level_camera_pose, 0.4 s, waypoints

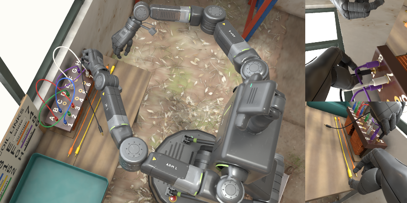R 14 1413 734, 1 97 -25, -79 -14 -60, 7, tips 15 31 124, 15 63 125, 6 44 74, -10 40 66, -21 39 59. L -153 1335 659, -76 60 26, -29 6 -96, 0, tips 15 -39 124, 16 -56 126, 6 -44 67, -10 -42 59, -22 -41 54. Base. Camera 1509, 10 94 34, 99 -10 0
R503853433501597475421486440007t500500500i500500500m500500500r500500500l500500500 L462834415424560526471506404000t500500500i500500500m500500500r500500500l500500500 B500500500

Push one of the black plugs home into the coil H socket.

Ri500501500r500500499 L462834415424560526471505404000t501484495i503516493m500499497r500499498l500499498
